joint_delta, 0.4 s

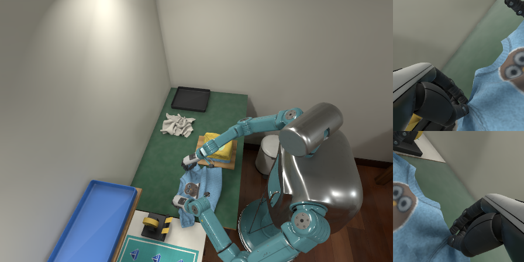R joints 53 23 -55 94 20 -67 39, 592 -84 62, 14 1 -99, 95 27 14, 0, tips 16 41 123, 22 57 125, 4 56 125. L joints 51 31 -52 97 25 -64 35, 593 142 63, 14 -1 -99, -95 28 -14, 0, tips 16 -42 122, 21 -55 125, 5 -52 124. Torso joints 277. Base. Camera 379 505 1195, 15 -60 -78, -98 -18 -5

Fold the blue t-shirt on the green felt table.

R496506502519488499507500t501515494i499489496m500495498 L497505504517492498506500t502486494i499512495m500502499
